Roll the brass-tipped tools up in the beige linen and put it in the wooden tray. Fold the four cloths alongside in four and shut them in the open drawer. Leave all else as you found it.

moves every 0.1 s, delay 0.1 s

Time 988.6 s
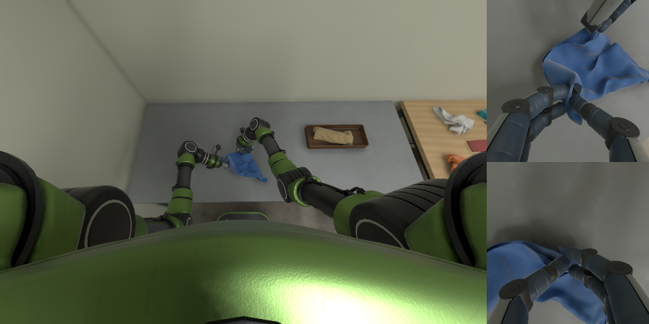C568 R503729358500600500596500528000t500493646i512506647m488507647e544641286 L475723338540588526579482442000t500510646i512493647m488492647e445650251 E500569

hold
R502499498500501500500 L500500499500501501500
R505499498501502500500 L500499499501502502500
R509498498501504500500 L501499500502504505500
R513496498502506500500 L501498500502506508500
R517494496503507500500 L501497501502507510500
R519492495504508501500 L501495501503508512500
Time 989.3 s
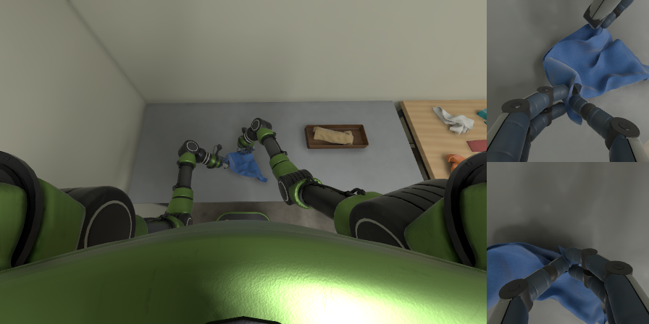C568 R505729358500600501597500525000t500493646i512506647m488507647e545642284 L475723338537589526578486438000t500510646i512493647m488492647e445650252 E500569

R520490494504509501500 L501494501503509513500
R519489494504509501500 L501493501503509514500
R519487493503509500500 L500492501503509514500
R517486492503509500500 L500491501503509514500
R516484492504509500500t500510496 L500491501503509513500
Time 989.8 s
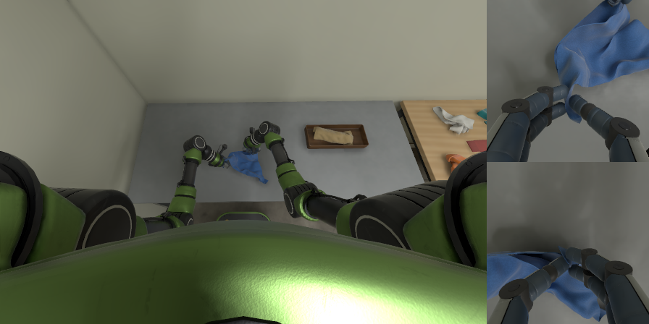C568 R513725356499600506599500512000t500493646i512506647m488507647e550646273 L475720339523594526570503429000t500510646i512493647m488492647e445650252 E500569

R515483491504510500500 L501490501503509513500
R513482491504510501500 L501489501503509513500
R512481490504510501500 L501488501504509514500
R510480490504510501500 L500487501504509513500
R509479489504510501500 L500486500505509512500
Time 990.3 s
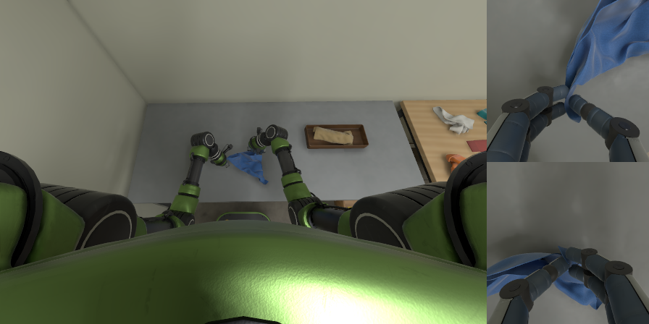C568 R519718353499599511600501498000t500493646i512506647m488507647e553649262 L475717340508595529558519421000t500510646i512492647m488492647e446650253 E500569

R508478488504512501500 L500483500507509509500
R507477487504513502500 L499480500508508507500
R506475487504513502500 L499477500509508505500
R505474486504513503500 L499475501509507504500
R504474486504512502500 L499474500509507503500
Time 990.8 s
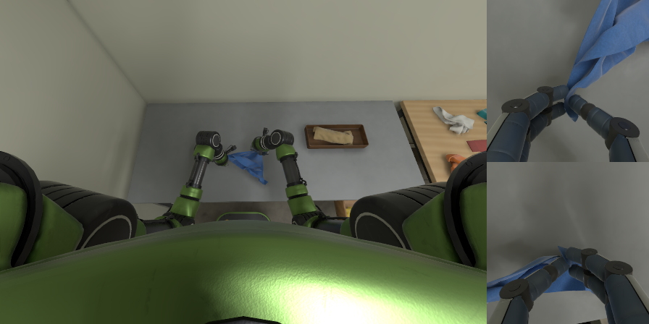C568 R522707348500598518598504480000t500493646i512506647m488507647e556650248 L474708341499592539544535417000t500509646i512492647m488492647e445650250 E500569

R504474486503512502500 L499473500508507503500
R503473488503512502500 L499472500508506503500
R503473489504512503500 L499472500508506503500
R502472491504511502500 L499472499509506503500
R502472492504509502500 L500472498509505503500
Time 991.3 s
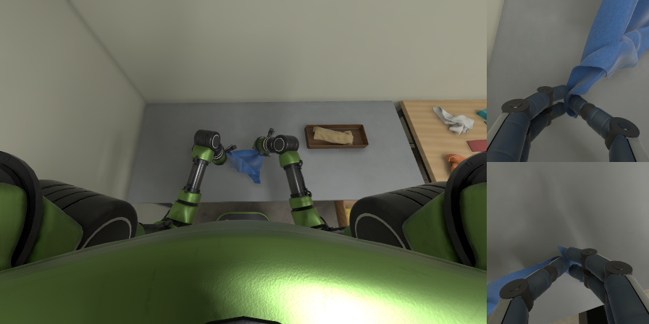C568 R523698344500598522593508465000t500493646i512506647m488507647e557650240 L474698342500587549535546418000t500509646i512492647m488492648e444650246 E500569

R501471493504508502500 L500472497510504503500
R502472493504507502500 L500472496509503503500
R501471494504507502500 L500471496509503503500
R502471495504506502500 L501471496509503503500
R501471496504506502500 L501472495509503503500
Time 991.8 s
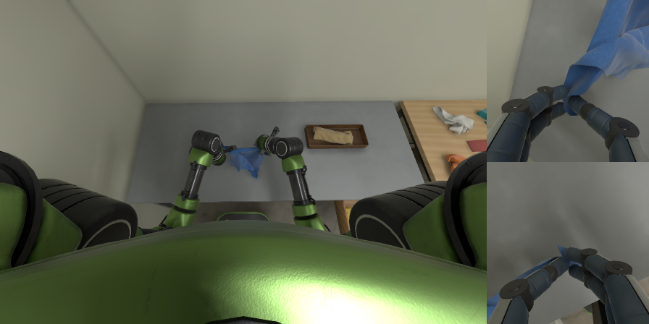C568 R524686341500596528588513454000t500493646i512506647m488507647e559649234 L474686341500580560528558423000t500508645i512493647m488493647e442650241 E500569

R501472496504506502500 L501472495509503503500
R501474497503506501500 L501474494508503502500
R500477497503505501500 L501477494507502502500
R500482498502504501500 L501482495506502502500
R500487498 L501487497
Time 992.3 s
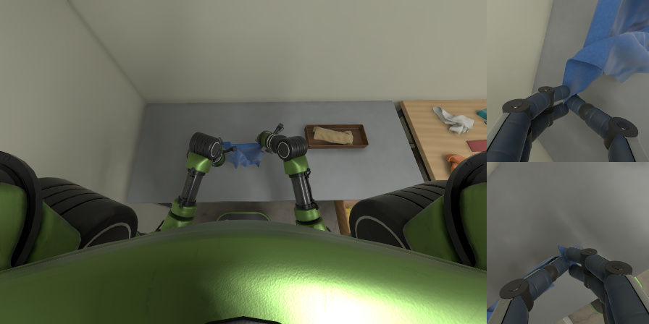C568 R524674340500594533583518448000t500493646i512506647m488508647e560648232 L474674340500572570522568430000t500507645i512494647m488495646e440649237 E500569

hold
L500497499501500500500
R500499499501500500500
hold
hold
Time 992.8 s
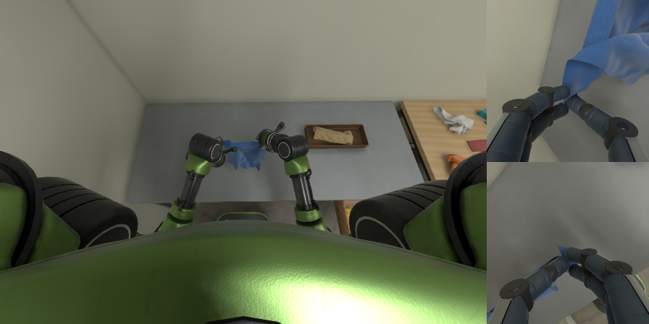C568 R524671340500594534582519447000t500493646i512506647m488508647e560648232 L475672339500570572521570432000t500507645i512494647m488495646e440649236 E500569

R500499499
hold
hold
hold
hold
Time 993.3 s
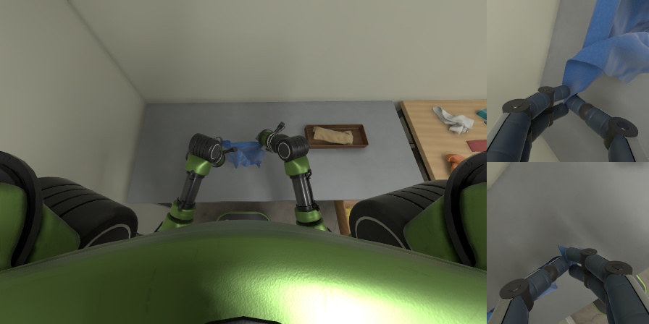C568 R524671340500594534582520447000t500493646i512506647m488508647e560648232 L475672339500570572521570432000t500507645i512494647m488495646e440649236 E500569

hold
hold
hold
hold
hold
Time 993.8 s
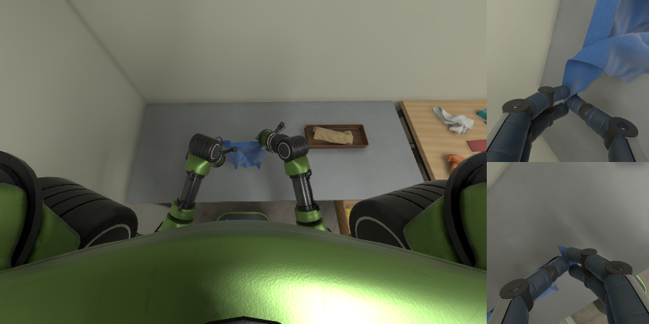C568 R524671340500594534582520447000t500493646i512506647m488508647e560648232 L475672339500570572521570432000t500507645i512494647m488495646e440649236 E500569

hold
hold
hold
hold
hold
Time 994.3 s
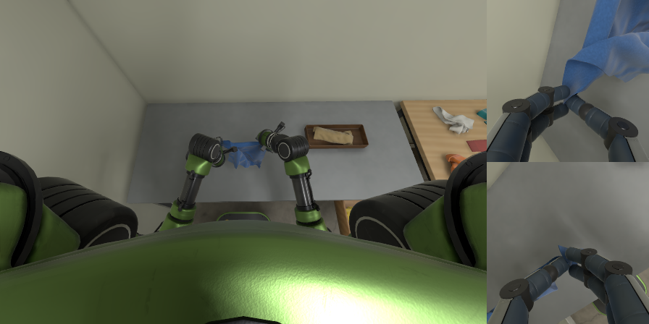C568 R524671340500594534582520447000t500493646i512506647m488508647e560648232 L475672339500570572521570432000t500507645i512494647m488495646e440649236 E500569

hold
hold
hold
hold
hold
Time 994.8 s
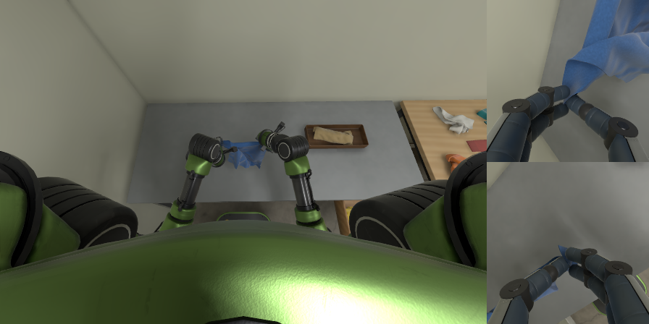C568 R524671340500594534582520447000t500493646i512506647m488508647e560648232 L475672339500570572521570432000t500507645i512494647m488495646e440649236 E500569

hold
hold
B494500500
B480500500
B464500500
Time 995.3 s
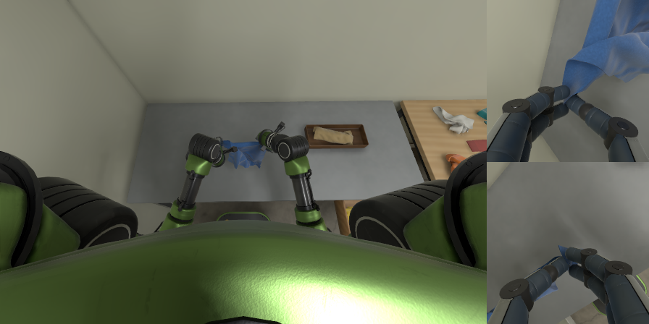C568 R524672340500594534582519447000t500493646i512506647m488507647e560648231 L475672339500570571521570432000t500507645i512494647m488495646e440649235 E500569

B455500500
B456500500
B465500500
B481500500
hold
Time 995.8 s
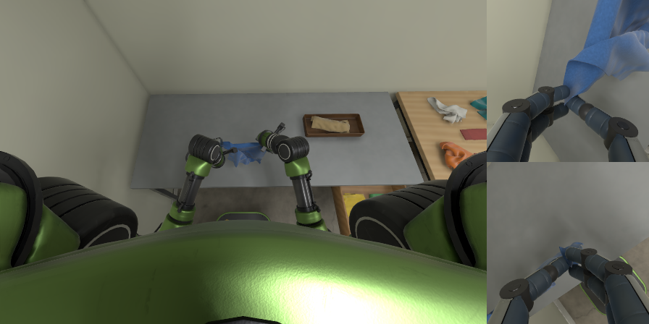C568 R525670341500594535582520447000t500493646i512506647m488508647e560648235 L475671340500569572521571433000t500507645i512494647m488495646e439649240 E500569

hold
hold
hold
hold
hold
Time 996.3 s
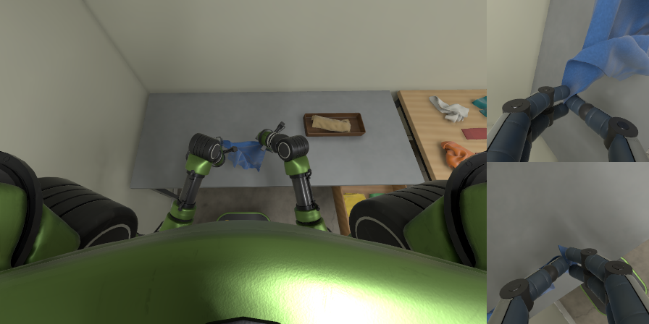C569 R524672339500594534582519447000t500493646i512506647m488507647e560648229 L475672338500570571521570431000t500507645i512494647m488495646e439649233 E500569

hold
hold
hold
hold
hold
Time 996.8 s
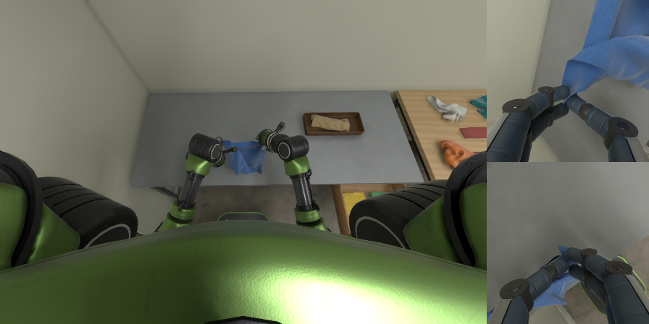C568 R525671340500594534582520447000t500493646i512506647m488507647e560648232 L475672339500570572521570432000t500507645i512494647m488495646e440649236 E500569

hold
hold
hold
R500500497 L500500497
R500500495 L500500495
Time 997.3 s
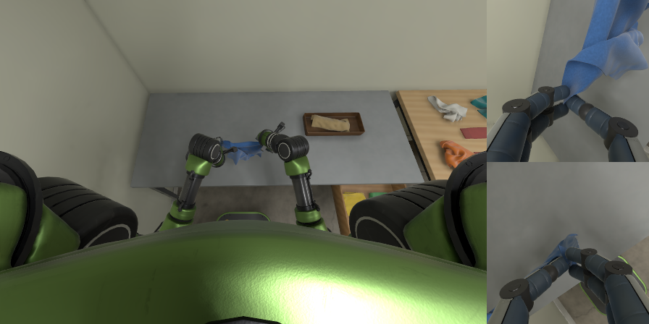C568 R524671340500594534582520447000t500493646i512506647m488507647e560648232 L475672339500570572521570432000t500507645i512494647m488495646e439649237 E500569

R500500489 L501500489
R500499483499500500500 L501499482
R500499476 L501500476
R499500472499500500500 L501500472
R499501470499500500500 L501501471499500500500
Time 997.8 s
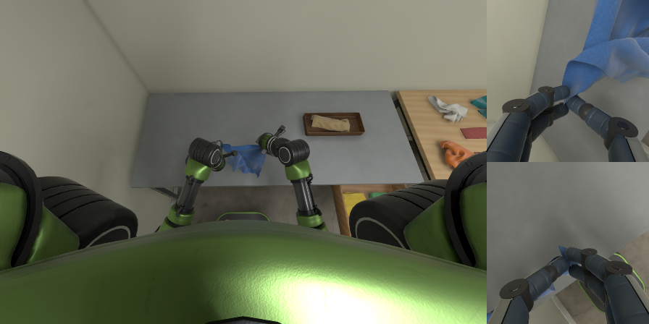C568 R524671335500594533582519447000t500493646i512506647m488507647e562647227 L475672334500570572521570432000t500507645i512494647m488495646e437648232 E500569

R499502470498500500500 L501501471
R500502470 L501502471
R500503471498500500500 L501503471
R500504471498500500500 L501504471499500500500
R499505471498500500500 L501504471
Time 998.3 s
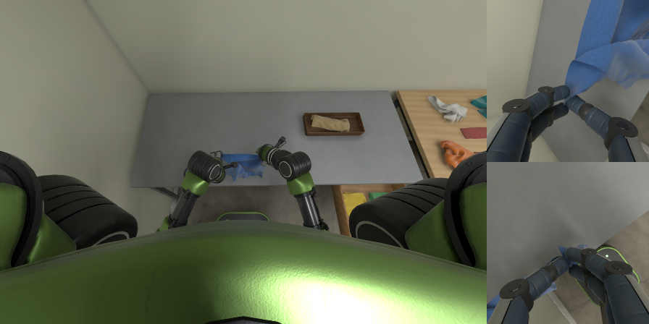C568 R524672323500595532582518446000t500493646i512506647m488507647e567644217 L475673323499570571521569431000t500507645i512494647m488495646e430645224 E500569

R500506471498500500500 L501505471
R500507472498500500500 L501507471499500500500
R500509473498500500500 L501510473498500500500
R500513475497500500500 L501512475498500499500
R500517478 L500517478497500499500
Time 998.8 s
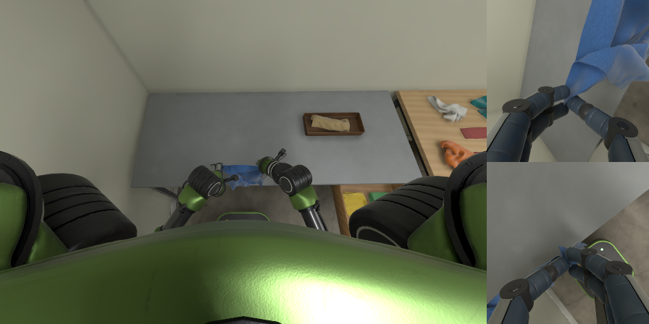C568 R524675310500596529582516446000t500493646i512506647m488507647e576638208 L476676310499572570521568430000t500507645i512494647m488495646e418640218 E500569

R500521482498500500500 L500521482497500500500
R500525485498500500500 L500524486497500500500
R500526489 L500526489496500500500
R501527492498500500500 L500527492
R501527494 L500528494496500500500
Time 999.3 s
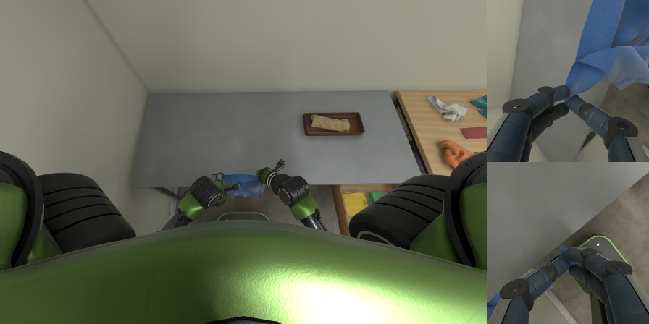C568 R524684304500597526582515445000t500493646i512506647m488507647e581635205 L476684303499574567521566428000t500507645i512494647m488495646e414638216 E500569

R500528496 L500528496
R500529498499500500500 L500528498497500500500
R500529499 L500528499497500500500
R500529500498500500500 L500528500497500499500
R500529500 L500528500497500499500
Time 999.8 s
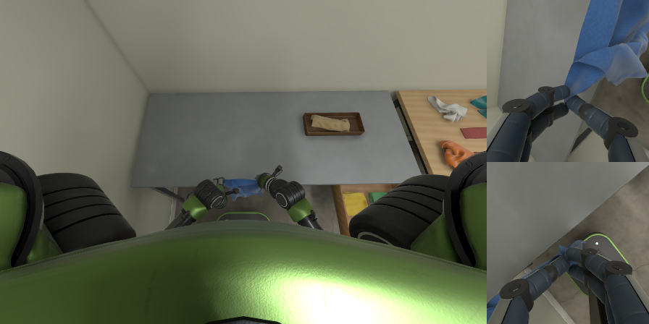C568 R524697302500597524582514445000t500493646i512506647m488507647e581635205 L476697302499577563521562424000t500507645i512494647m488495646e415638216 E500569

R500528501 L500529500497500500500
R500528500499500500500 L500529500497500500500
R500528500 L500529500
R500529500499500500500 L500528500498501500500
R500529501499500500500 L500528501497500500500
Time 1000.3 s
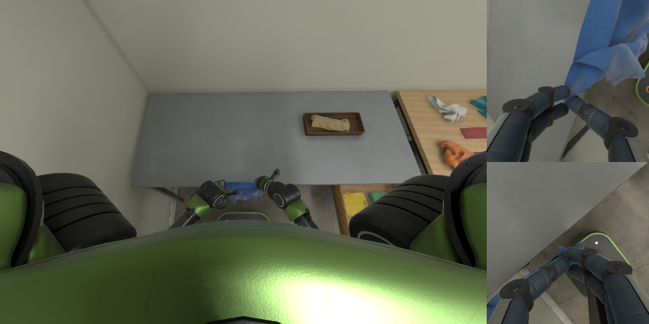C568 R524708302500598522582512445000t500493646i512506647m488508647e579636207 L476708302499580560522559422000t500507645i512494647m488495646e417640217 E500569

R500529502 L500528503
R500528504 L500528504498500500500
R500527507 L500527507498500500500
R500525509 L500525508
R500518507 L500518507
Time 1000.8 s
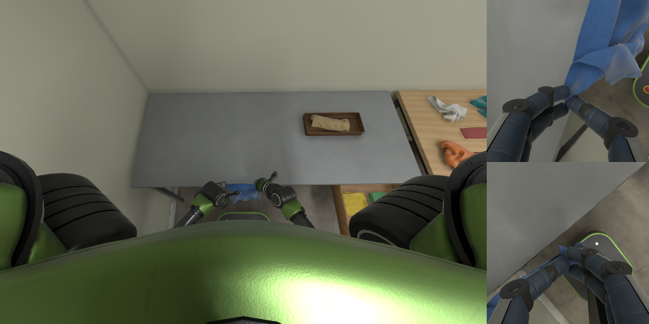C568 R524721304500598521582512445000t500493646i512506647m488508647e575639211 L476721303499582558521556420000t500507645i512494647m488495646e422642220 E500569

hold
hold
hold
hold
R500507506 L500507506499500500500
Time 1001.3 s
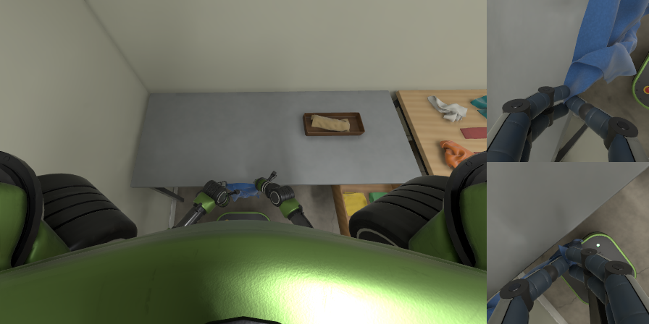C568 R524725305500598521582512444000t500493646i512506647m488508647e574640212 L476725305499582557522556420000t500507645i512494647m488495646e424643221 E500569

R500513512 L500513513
R500516520 L500516520
R500514524 L499514524
R499511526 L499511526
R500509527 L499508527
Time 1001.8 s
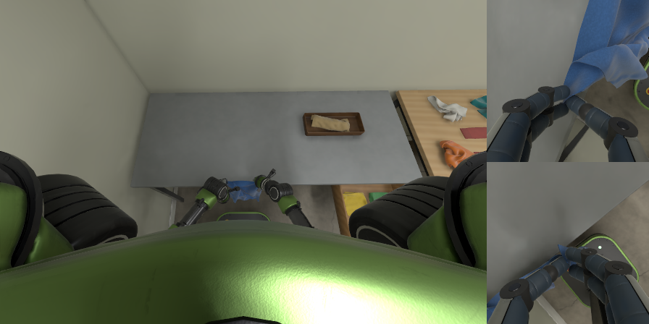C568 R524729311500598521582512444000t500493646i512506647m488508647e570643216 L476729310499582557522555420000t500507645i512494647m488495646e429645224 E500569

R500506528 L500506528
R500504528 L500505528
R500503528 L500503528
R499502528 L499502528501500500500
R499501529 L500501528
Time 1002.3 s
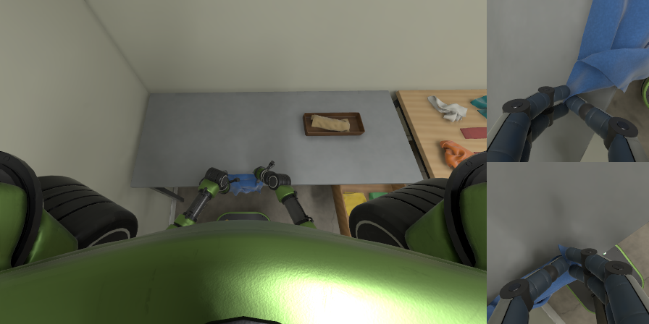C568 R524732322500598521582512445000t500493646i512506647m488508647e564646225 L476732322499583556522555419000t500507645i512494647m488495646e436648232 E500569

R499501529 L499501528502500500500
R500501528 L499501528
R500500528 L499500528502500500500
R500500528 L500500528502500500500
R499500529 L500500528502500500500
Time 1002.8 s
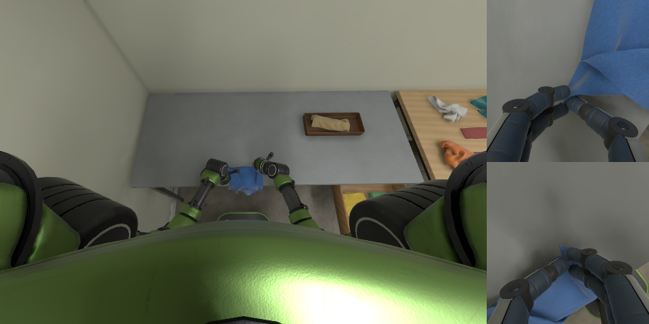C568 R524733334500598521582512444000t500493646i512506647m488508647e559649235 L475733334500581558521557421000t500507645i512494647m488495646e441649240 E500569

R499500528 L500500528503500500500
R500500528 L499500528
R500499528 L499500528502500500500
R500499528 L499499528502500500500
R500499528501500500500 L500499527503500500500
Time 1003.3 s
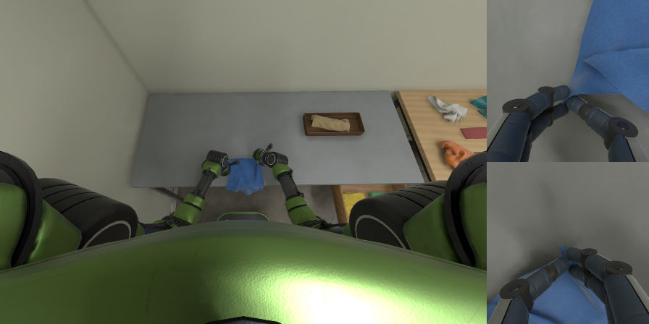C568 R524733348500598521582512445000t500493646i512506647m488508647e556650248 L475733347500579561521559422000t500507645i512494647m488495646e445650251 E500569

R499499528502500500500 L499499527503500501500
R499498528503500500500 L500498528504500500500
R499497528503500500500 L500498528504500500500
R500496528503500500500 L500497528504500500500
R500496527503500500500 L499496528504500500500
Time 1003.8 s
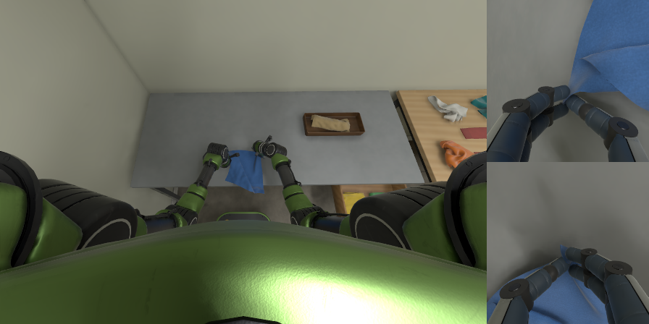C568 R523733360500597524582513445000t500493646i512506647m488508647e554649258 L475733359500576565521563425000t500507645i512494647m488495646e448649259 E500569

R500496527503500500500 L499496527504500500500
R500495527504500500500 L499495527504500500500
R500495525 L500495525
R499496522503500500500 L500496522503500500500
R499496517 L500496516
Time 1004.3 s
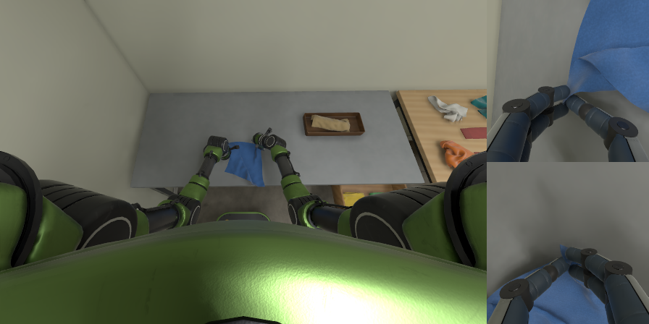C568 R524731370500596528582516445000t500493646i512506647m488508647e552648266 L475731370500573568521566428000t500507645i512494647m488495646e450648266 E500569

R500497511 L500498510
R500498505 L500497506
hold
hold
hold
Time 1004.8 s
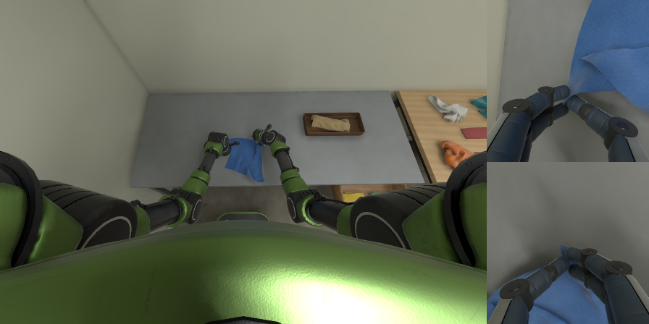C568 R523730375500596529582517446000t500493646i512506647m488508647e552647270 L475730375500572569521568430000t500507645i512494647m488495646e451647270 E500569

R500500500 L500501500
R500502502 L499503501
R500505505 L499506504498500501500
R501508507 L499508508497500501500
R501511510 L499511511495501501500
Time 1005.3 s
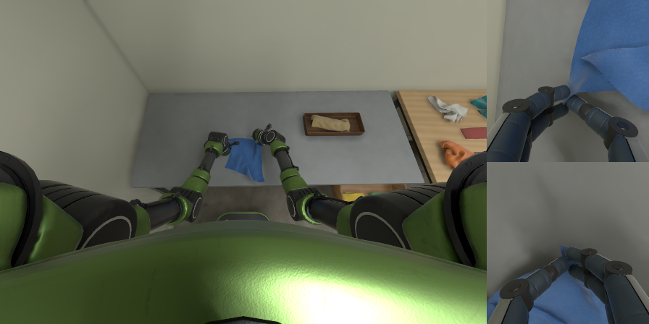C568 R523732376500596529582517446000t500493646i512506647m488508647e552647271 L475732376499573569521567429000t500507645i512494647m488495646e451647272 E500569

R501514511 L499513511495501501500
R501513512 L499513511495501501500
R501512510 L499511510495501501500
R501508507 L499508508496501501500
R501505505 L499505505
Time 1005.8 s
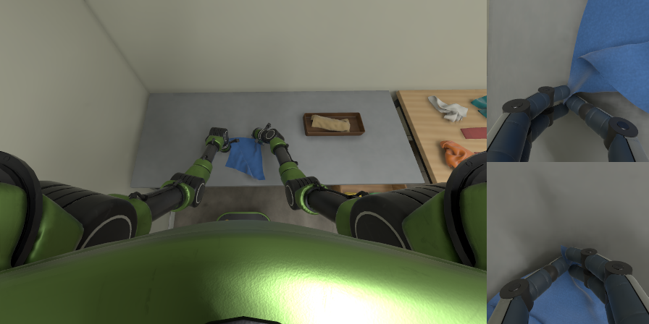C568 R524738381500596529582517446000t500493646i512506647m488508647e550644281 L475738381499578563519562424000t500507645i512494647m488495646e454642284 E500569

hold
hold
hold
hold
hold
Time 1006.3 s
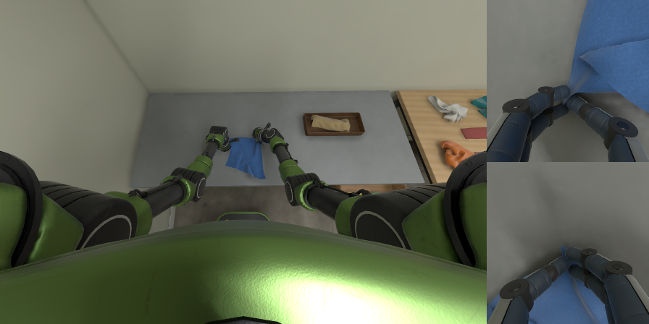C568 R524738382500596529582517446000t500493646i512506647m488508647e550643282 L474739381499578562518561423000t500507645i512494647m488495646e454642287 E500569

R500499500t500506497i500496498m500495498 L499499500499500500500t500495498i500504498m500503498
R501498501t500495499i500506499m500505499 L499498501t500505500i500494500m500493500
R502497501500499501500t500485500i500515500m500513500 L498497502t500515500i500485500m500485500
R502497501t500483500i500517500m500515500 L498497502t500517500i500484500m500483500
R502497501m500512500 L498497502
R501498501i500506500 L498497501m500494500
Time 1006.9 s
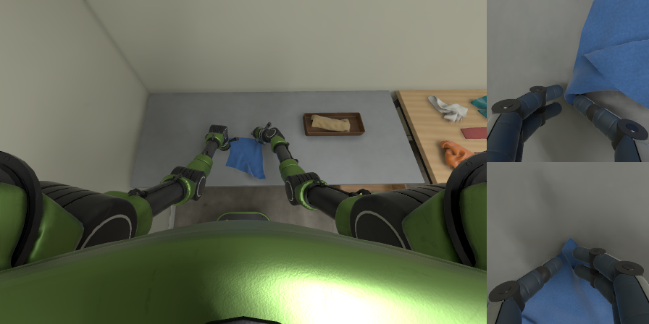C568 R524738383499596529583517446018t500482646i512517647m488517647e550643283 L474738382499579562518561423019t500519645i512483647m488483646e454641287 E500569

R501498501 L499498501
hold
hold
hold
hold
